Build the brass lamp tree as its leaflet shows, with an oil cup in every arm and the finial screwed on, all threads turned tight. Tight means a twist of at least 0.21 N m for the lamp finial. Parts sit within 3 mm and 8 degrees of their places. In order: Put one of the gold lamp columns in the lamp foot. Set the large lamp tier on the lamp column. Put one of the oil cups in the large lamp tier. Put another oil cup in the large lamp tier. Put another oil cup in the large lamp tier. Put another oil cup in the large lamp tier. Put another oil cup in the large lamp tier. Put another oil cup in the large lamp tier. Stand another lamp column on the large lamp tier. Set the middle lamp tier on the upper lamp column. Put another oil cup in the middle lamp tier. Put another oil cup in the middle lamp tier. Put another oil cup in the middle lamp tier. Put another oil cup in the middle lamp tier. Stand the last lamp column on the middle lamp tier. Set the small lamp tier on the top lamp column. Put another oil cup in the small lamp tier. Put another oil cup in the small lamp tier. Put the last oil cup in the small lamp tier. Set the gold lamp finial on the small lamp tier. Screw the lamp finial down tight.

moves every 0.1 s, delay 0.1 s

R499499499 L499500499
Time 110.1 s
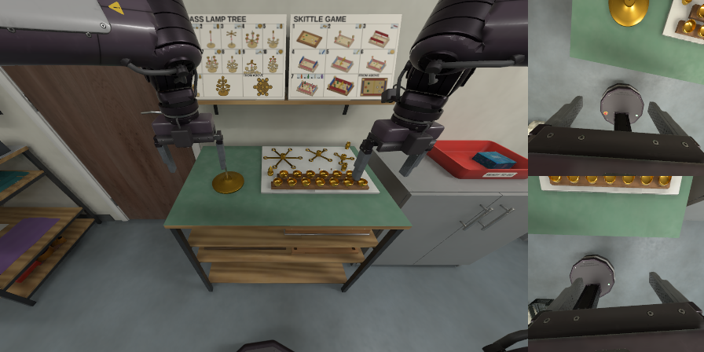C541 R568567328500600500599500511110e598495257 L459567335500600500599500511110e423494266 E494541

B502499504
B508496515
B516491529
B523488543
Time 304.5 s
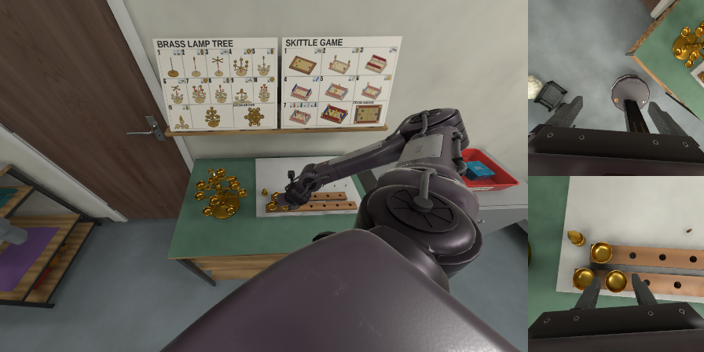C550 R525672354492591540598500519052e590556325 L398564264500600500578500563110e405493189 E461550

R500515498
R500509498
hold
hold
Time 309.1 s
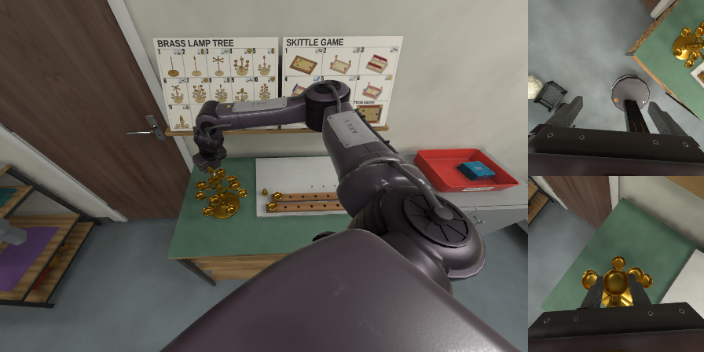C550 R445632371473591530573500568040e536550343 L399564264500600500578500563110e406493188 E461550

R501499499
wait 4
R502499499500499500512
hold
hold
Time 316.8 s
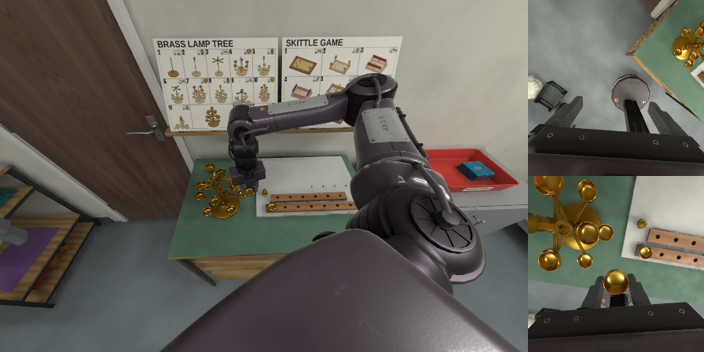C550 R484635344500600500596500530039e557546341 L399564264500600500578500563110e406493188 E461550

R453479497e450477499
R452483502500499500500e452487497
R452488506500498501500e452495495
R453494510500498501500e451499492
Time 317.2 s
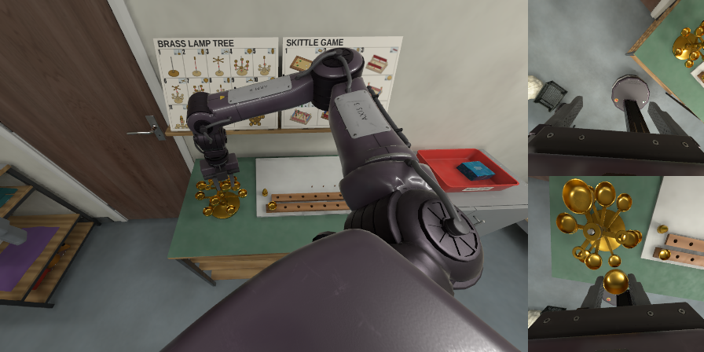C550 R461626344500600500595500532039e531535341 L399564264500600500578500563110e406493188 E461550

R460499511e455501490
R471502509
R484502506501499501500
hold
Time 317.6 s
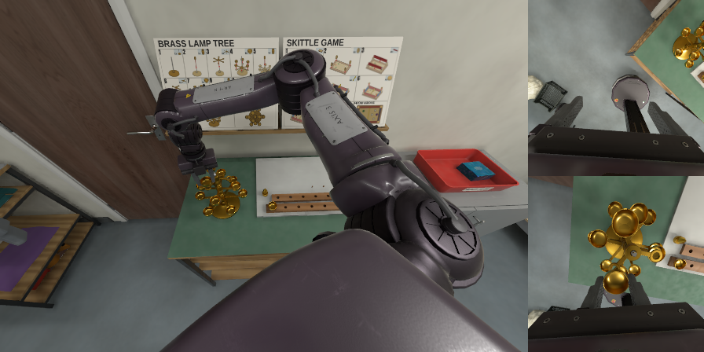C550 R447626348500600500594500533039e519535338 L399564264500600500578500563110e407493188 E461550

R502499501
R502499500
hold
R501503499
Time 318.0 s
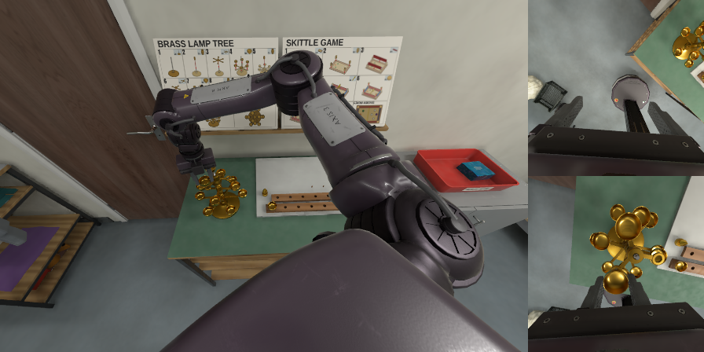C550 R446626348500600500594500534039e517536337 L399564264500600500578500563110e406493188 E461550

R502509500
R502513500
R502513500
R502509500
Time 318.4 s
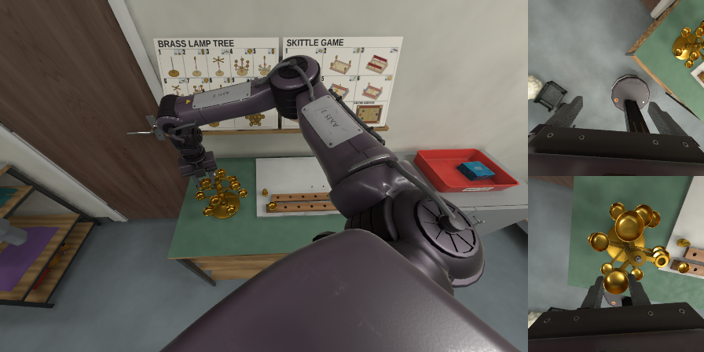C550 R447630349500600500594500534039e517538338 L399564264500600500578500563110e407493188 E461550

hold
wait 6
R502500499500500500513
hold
hold
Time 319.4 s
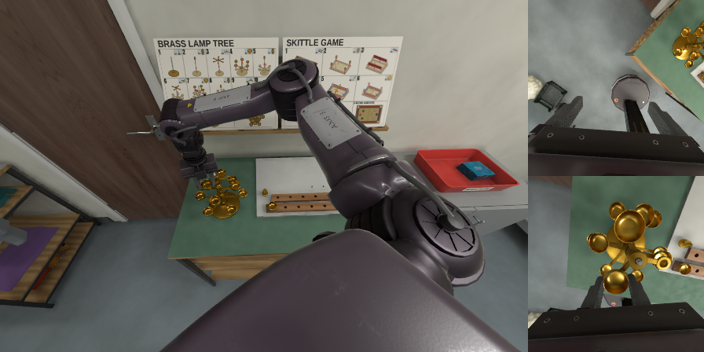C550 R447632349500600500594500534039e517539338 L399564264500600500578500563110e406493188 E461550

hold
hold
R501499500
R501492500
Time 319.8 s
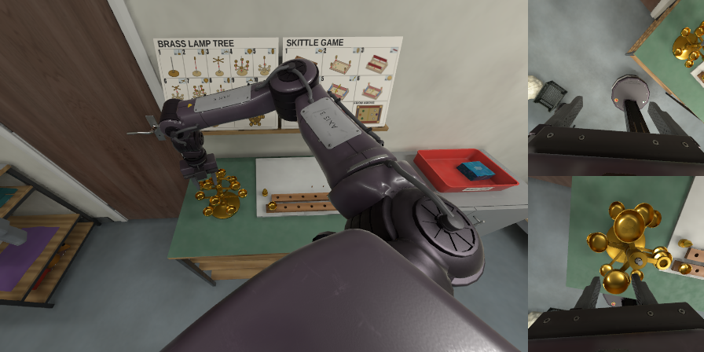C550 R447632349500600500594500534052e517539338 L399564264500600500578500563110e406493188 E461550

R501481499
R509472499501500500500
R521469500503500501500e523481503
R534481502505500502500e535483505
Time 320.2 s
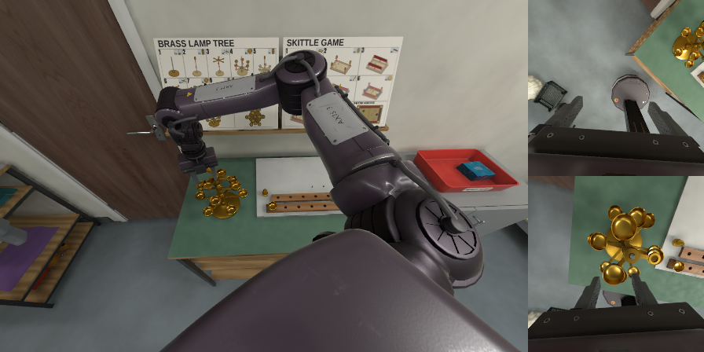C550 R450623349500600502594500534052e520536338 L399564264500600500578500563110e407493188 E461550

R544504502506500502500e542496507
R547523503507500502500e542507507
R545531503507500503500
R542533503507500503500
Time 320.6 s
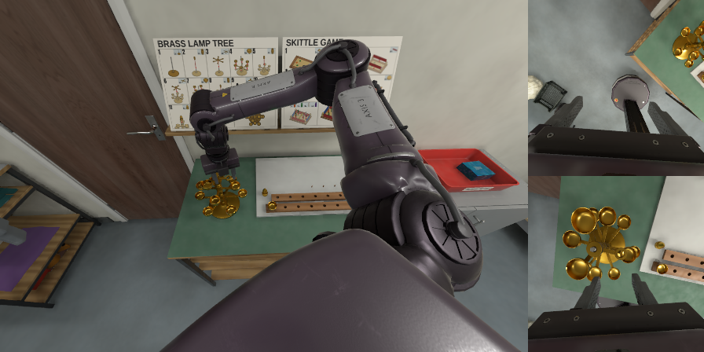C550 R467627351496599512594500534052e537532341 L399564264500600500578500563110e406493188 E461550

R540535502508499503500
R539536501508499503500e538527499
R539536501508500503500e540533496
R539537502508500503500e540531492
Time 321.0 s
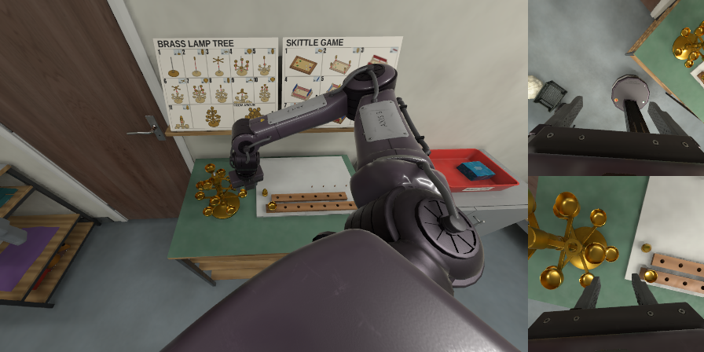C550 R485643352491597523594500535052e556542341 L399564264500600500578500563110e406493188 E461550

R538538502508500503500e536524488
R536537502507500502500e534522487
R534536502506500502500e533519486
R530531501506500502500e525511488
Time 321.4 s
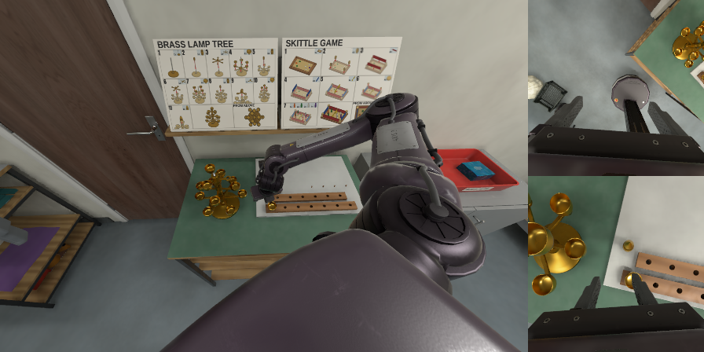C550 R501660353488594533594500535052e572554336 L399564264500600500578500563110e406493188 E461550

R523523500504499502500e515506490
R513514500502499501500
R505505499
hold
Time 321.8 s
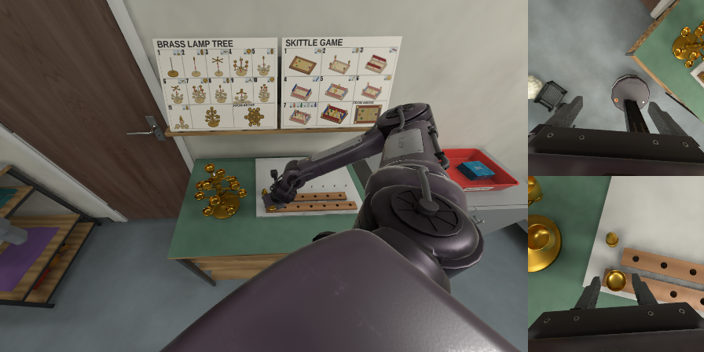C550 R510669354486591538594500535052e580557332 L398564264500600500578500563110e405493188 E461550

R500499499
hold
R500504499
R499513499e493509503
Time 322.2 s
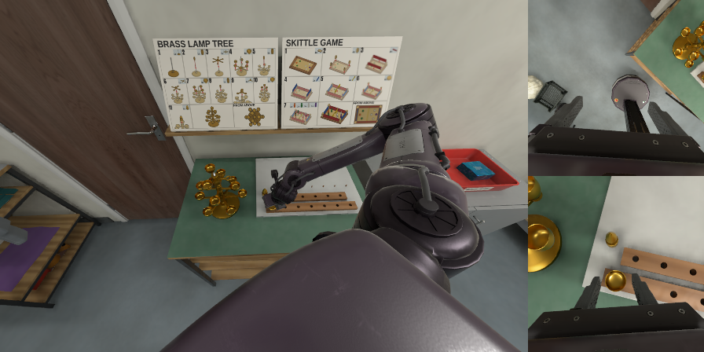C550 R510670354486591538594500535052e581557332 L399564264500600500578500563110e406493188 E461550

R499518498e492512503
R499518498
R499513499
hold
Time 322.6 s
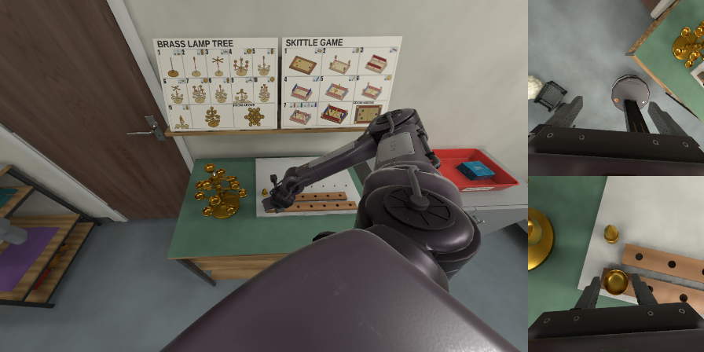C550 R509677354486592538594500535052e578561333 L398564264500600500578500563110e406493188 E461550

R500500498
hold
hold
hold
hold
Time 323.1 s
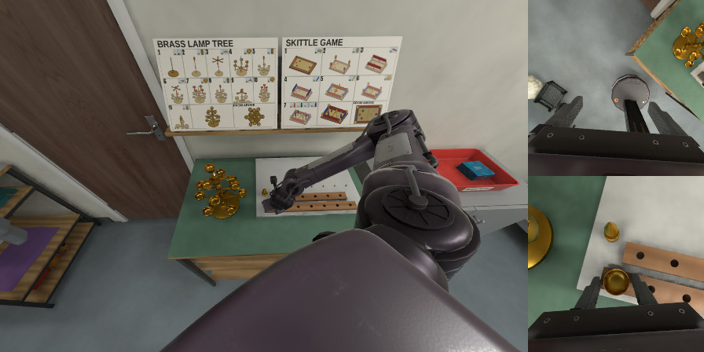C550 R509678353486591538594500535052e577562333 L399564264500600500578500563110e406493188 E461550

R499499499
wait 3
R500499499500500500460
R500499499500500500460
R500499499500500500460
hold
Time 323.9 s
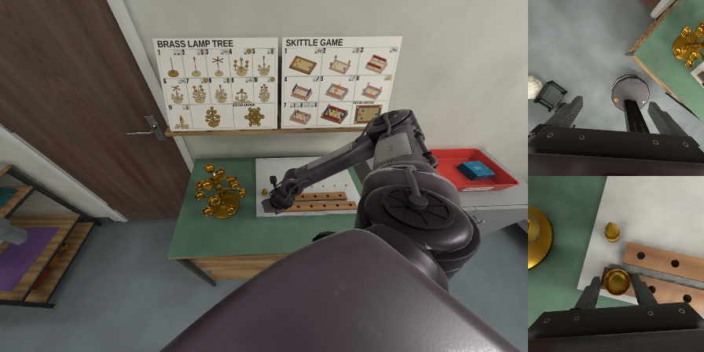C550 R509678353486592538594500535052e577562333 L399564264500600500578500563110e406493188 E461550

hold
R500500499500500500460
hold
hold
R500494499
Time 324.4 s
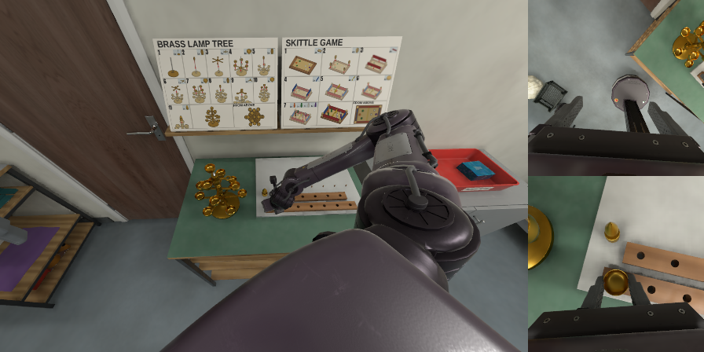C550 R509678353486592538594500535039e577562333 L398564264500600500578500563110e406493188 E461550

R500483499
R498470500501499501500
R494459500501496500500
R488454501500493500500
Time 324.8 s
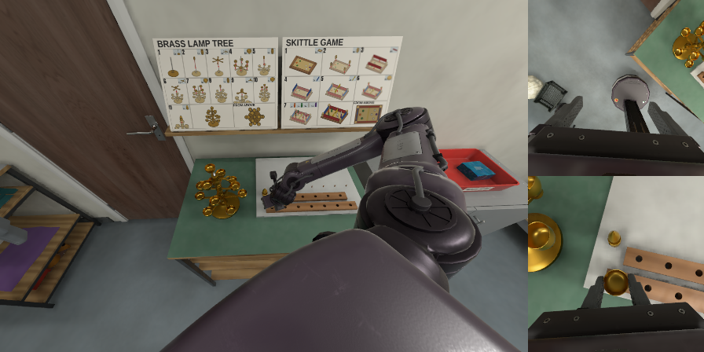C550 R508669353485591538593500537039e581559331 L399564264500600500578500563110e406493188 E461550

R480454502500492500500
R475455504500491499500e491488507
R471457504500489499500
R468459504500489500500
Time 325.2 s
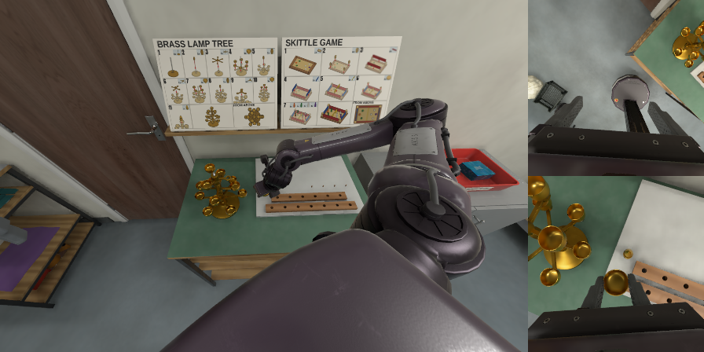C550 R499648355480591536587500549039e582554331 L398564264500600500578500563110e406493188 E461550

R466461504500489500500
R464463505500489500500
R461466505500489500500
R459472506500490500500
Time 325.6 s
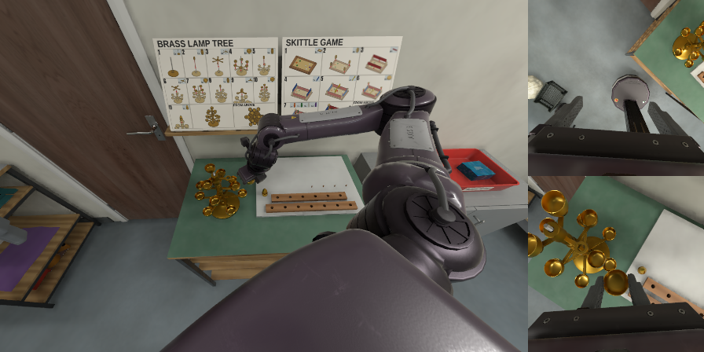C550 R484632357474591531577500563039e575550335 L399564264500600500578500563110e406493188 E461550

R458479506500491500500e463488513
R462489506500493500500
R472500504501496500500
R485505501501497501500
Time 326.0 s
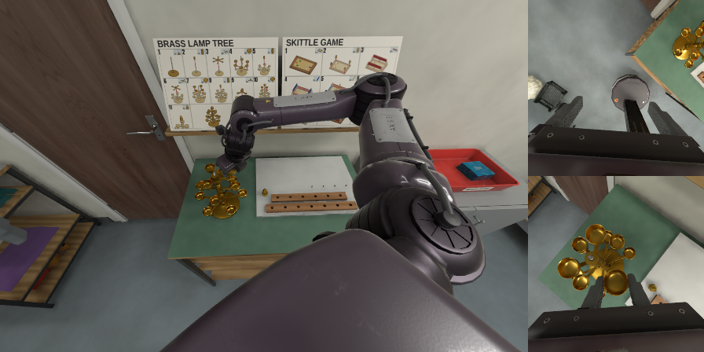C550 R467625360471592528569500572039e561545340 L399564264500600500578500563110e406493188 E461550

R495502500
R501499499500500500500
hold
hold
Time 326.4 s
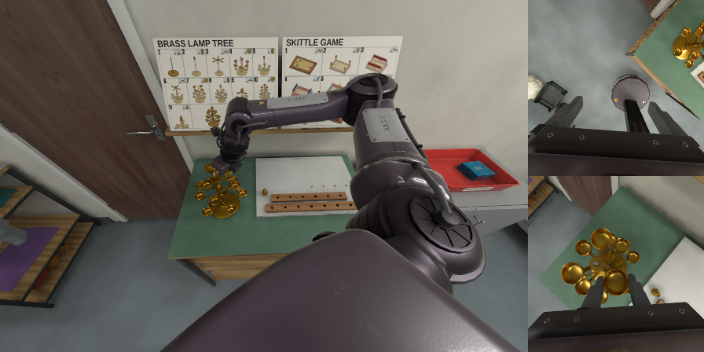C550 R464626361471592528568500573039e557546341 L399564264500600500578500563110e406493188 E461550

R500506500
R500512500
R501513499
R501512498
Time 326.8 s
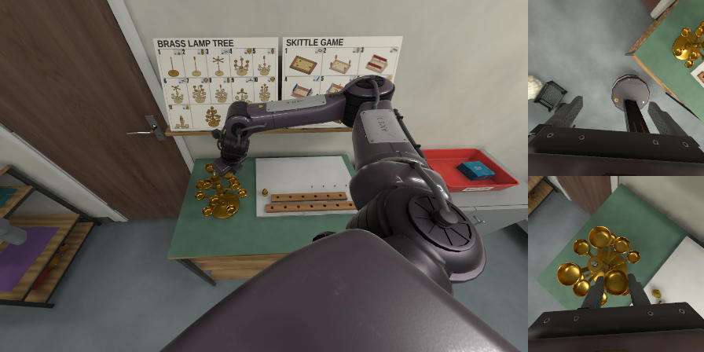C550 R464630361471592528568500573039e557547341 L399564264500600500578500563110e406493188 E461550

R501507499
hold
hold
hold
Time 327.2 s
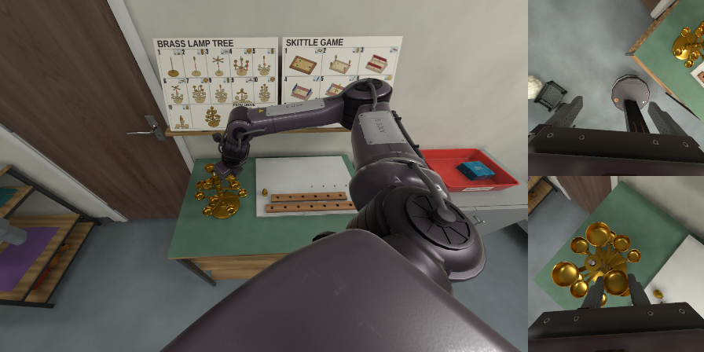C550 R464632361471592528568500573039e556549342 L399564264500600500578500563110e406493188 E461550

R501500499500500500510
R501499499500500500505
hold
hold
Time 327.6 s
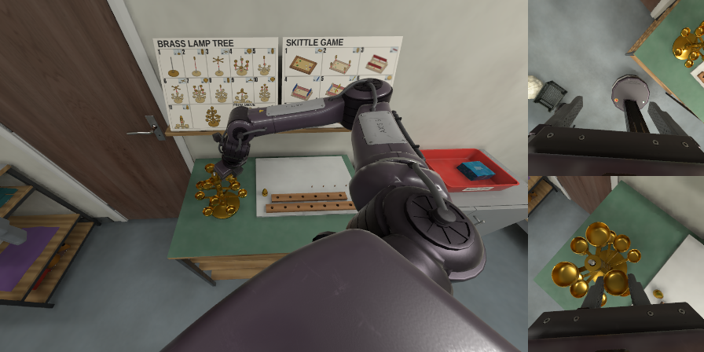C550 R464632361471592527568500573039e556549342 L399564264500600500578500563110e406493188 E461550

hold
hold
R500497499
R500487499
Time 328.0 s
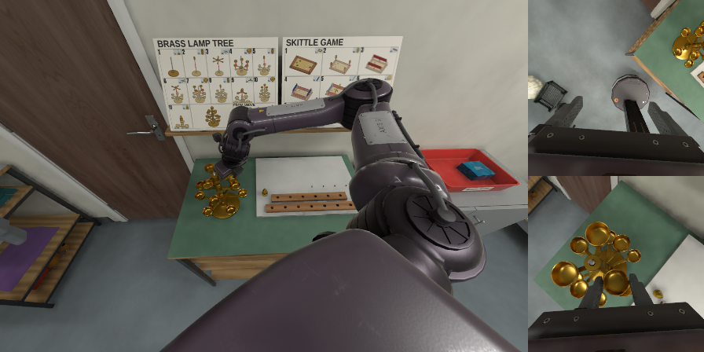C550 R464632361471592527568500573044e556549342 L399564264500600500578500563110e406493188 E461550

R503477499500499500500
R515479503499492497500
R527488509499486495500
R532501512499483494500e520496494
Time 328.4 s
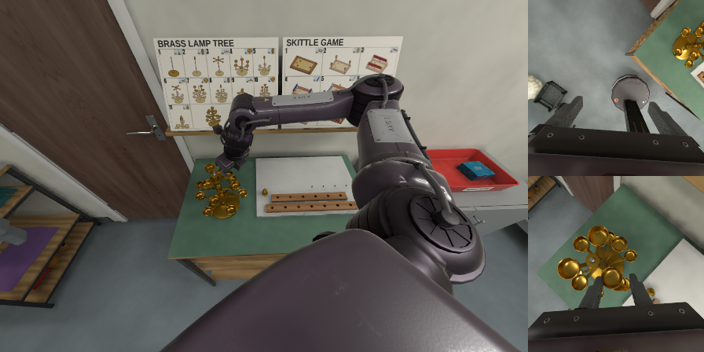C550 R470625363472593523559498581044e563546340 L399564264500600500578500563110e406493188 E461550

R532511511499483493500
R530515510499483493500
R528517508499482493500
R526518507499482493500
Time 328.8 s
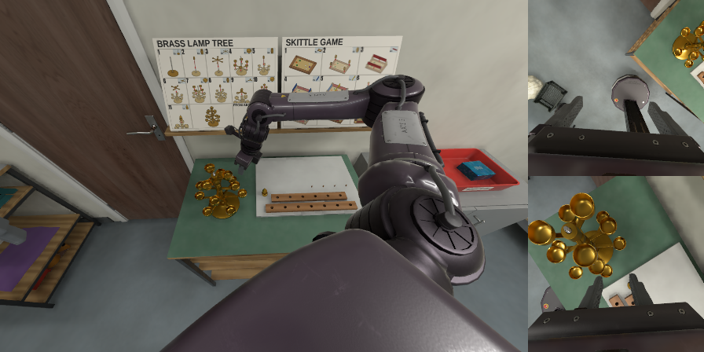C550 R482630367475596516538495592044e568546338 L399564264500600500578500563110e406493188 E461550

R524519507499483493500
R522521506499483493500
R520522505499482493500
R518525505499482493500
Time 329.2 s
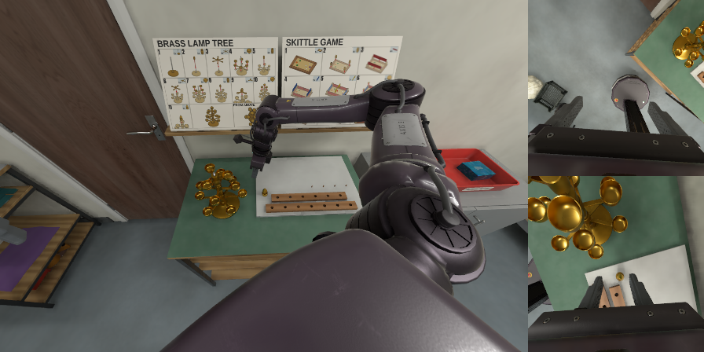C550 R492639371482598508511494599044e570547338 L399564264500600500578500563110e406493188 E461550

R516527504499483494500e487501505
R513530503499483494500e482503506
R510531502500483493500
R508533500500483493500
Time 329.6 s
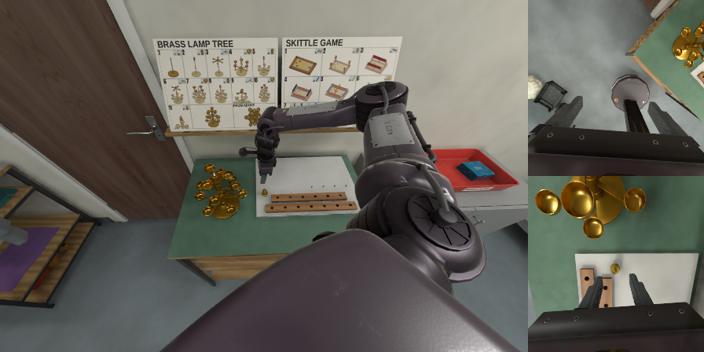C550 R499654373492600502480497598044e562550340 L399564264500600500578500563110e406493188 E461550

R507533500499484494500
R504528500499488495500
R502521499500492497500
R501511498501495499500
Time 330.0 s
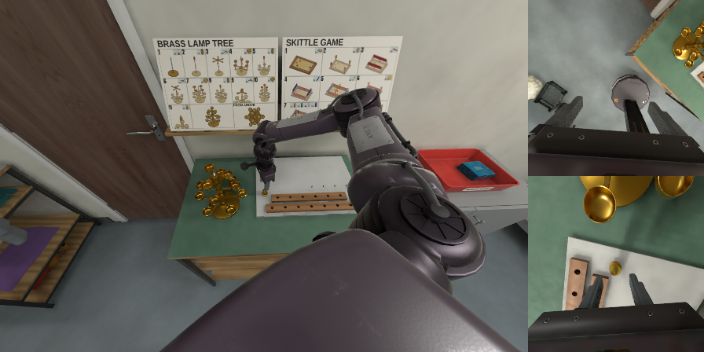C550 R501666373499600500463500593044e555554341 L399564264500600500578500563110e406493188 E461550

hold
R501499499500500500500
hold
R500499499
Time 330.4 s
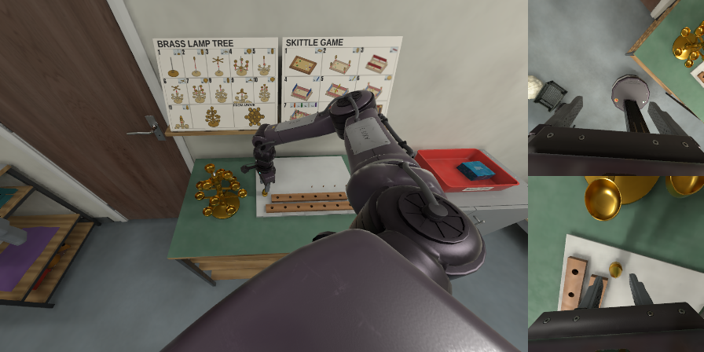C550 R501668373500600500460500592044e554555342 L399564264500600500578500563110e406493188 E461550

R500500499
R500507499
R501516499
R501522498
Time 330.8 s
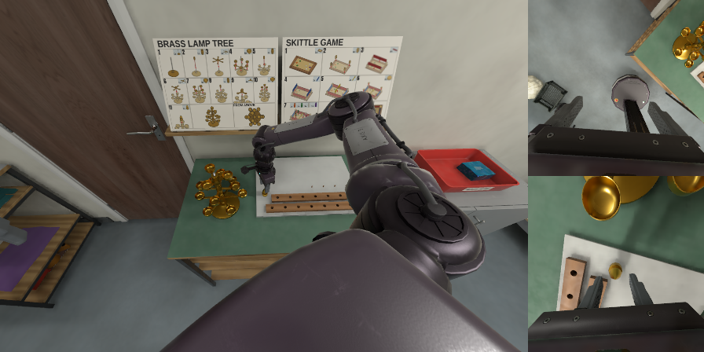C550 R501671374500600500460500592044e553556342 L399564264500600500578500563110e406493188 E461550

R500524498
R500522499
R500517499
R501508498
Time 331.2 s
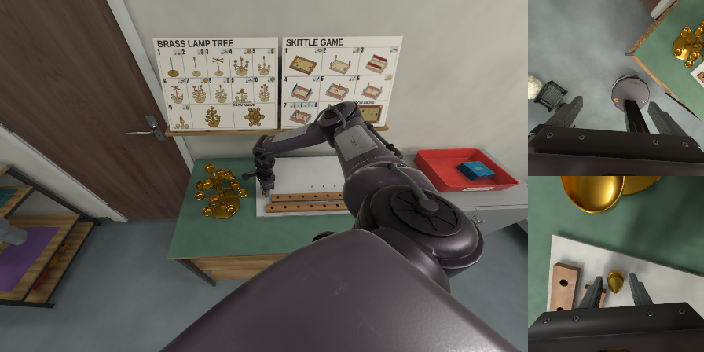C550 R501681373500600500460500592044e549562342 L399564264500600500578500563110e406493188 E461550

hold
R500499499
hold
R500499499500500500460
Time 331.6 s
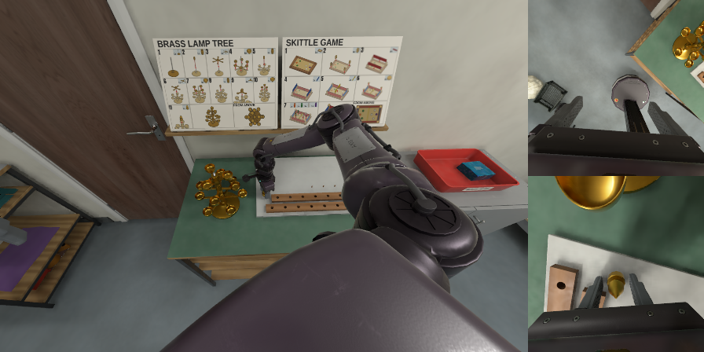C550 R501682373500600500460500592044e548563341 L399564264500600500578500563110e406493188 E461550

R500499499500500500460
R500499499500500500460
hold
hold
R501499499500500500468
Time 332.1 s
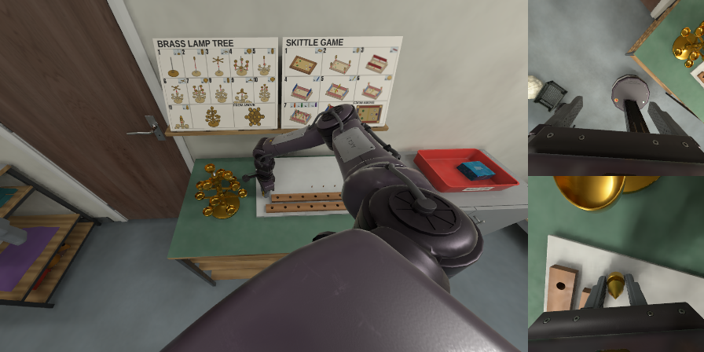C550 R501682373500600500460500592029e548563341 L399564264500600500578500563110e406493188 E461550

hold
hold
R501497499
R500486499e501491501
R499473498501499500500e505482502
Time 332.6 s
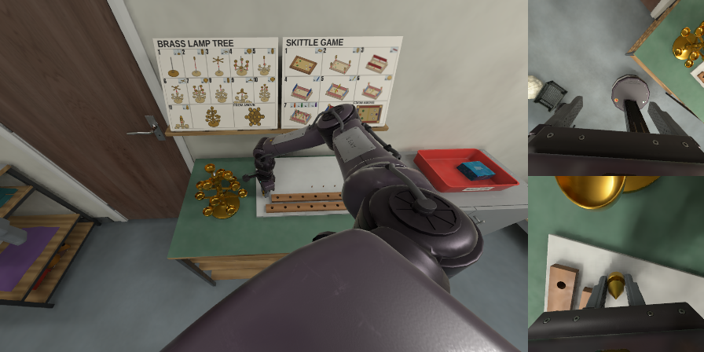C550 R501680373500600500460500592029e549562341 L399564264500600500578500563110e406493188 E461550

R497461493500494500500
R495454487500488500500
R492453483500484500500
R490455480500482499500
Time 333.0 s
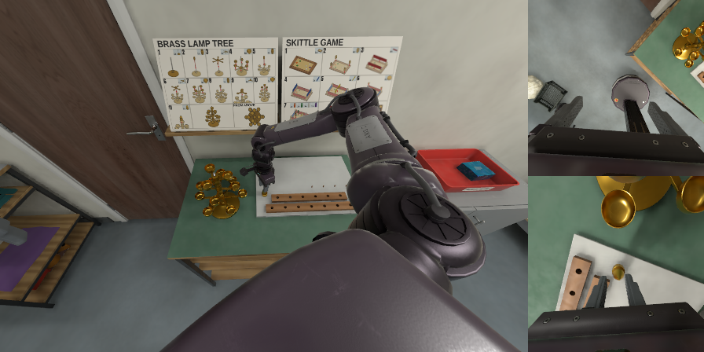C550 R499662369499600500446499584018e556551342 L399564264500600500578500563110e406493188 E461550

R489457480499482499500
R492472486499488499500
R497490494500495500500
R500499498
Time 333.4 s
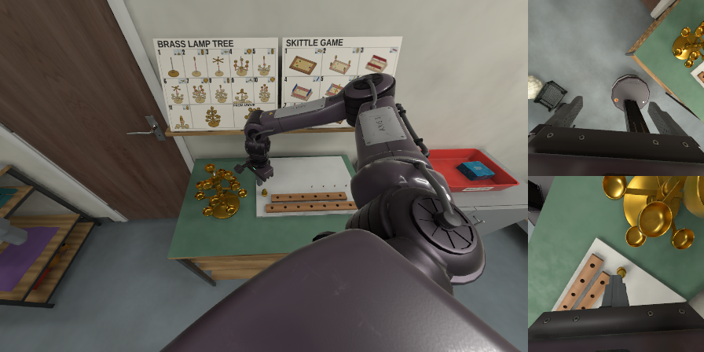C550 R496650364500600500432500573000e558546341 L399564264500600500578500563110e406493188 E461550

hold
R501500500500500500540
R504506505500501500540
R508514511500503500540
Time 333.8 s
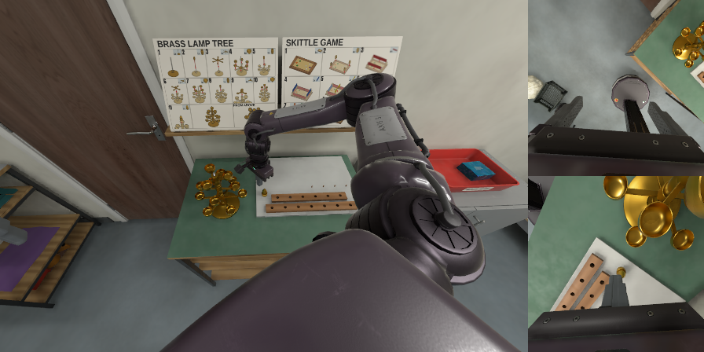C550 R496650364500600500432500573000e558546341 L399564264500600500578500563110e406493188 E461550

R510524516500504500540
R511529518500505500532
R509526514500504500500
R506518509
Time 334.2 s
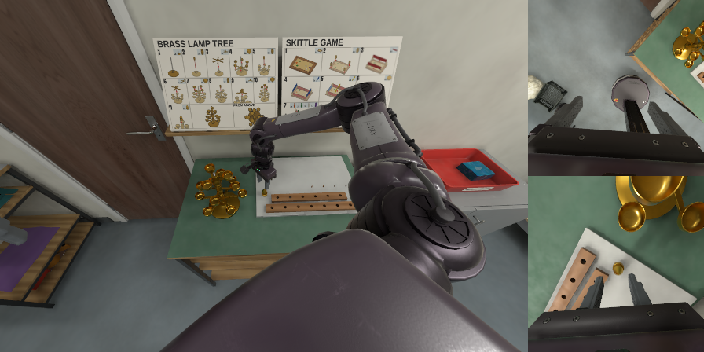C550 R500661371500600500437501577044e556551341 L399564264500600500578500563110e406493188 E461550

R502509503501501500500
hold
R500498499
hold
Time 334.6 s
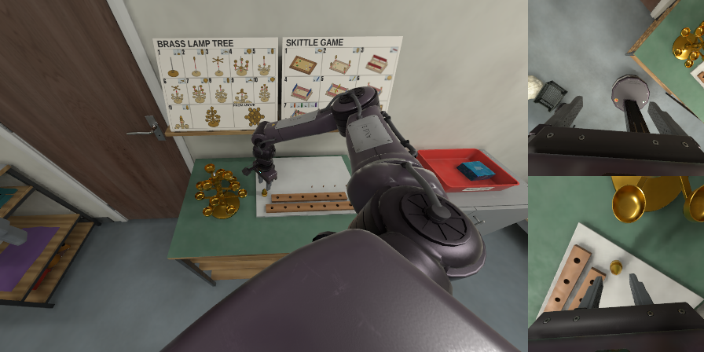C550 R501665373500600500438500578044e555553342 L399564264500600500578500563110e406493188 E461550

hold
hold
R500510499
R500521499
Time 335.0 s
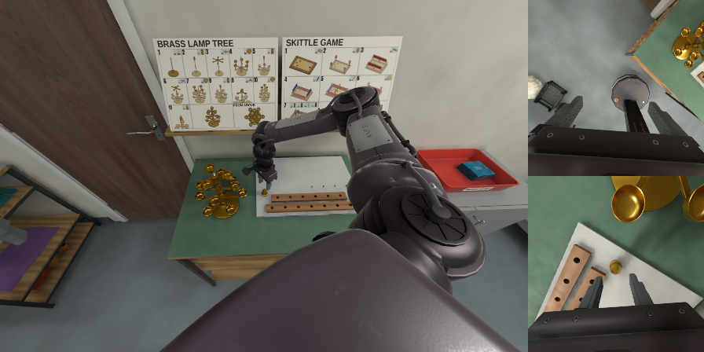C550 R501667373500600500438500578044e554554342 L399564264500600500578500563110e406493188 E461550

R501528498
R500529499
R501526499e485513500
R500520499
